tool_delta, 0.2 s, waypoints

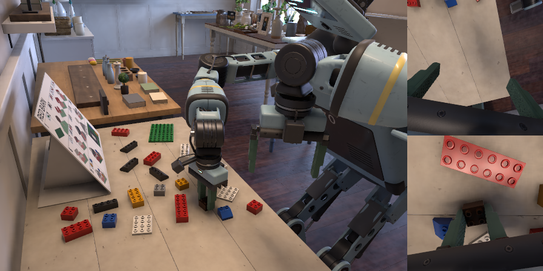R 22 544 697, 0 100 -1, -61 1 79, 30. L 165 322 523, 0 100 0, 99 0 -11, 110. Base. Camera 561, 1 44 90, 100 -3 0

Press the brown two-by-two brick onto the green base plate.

R499507481500500498470
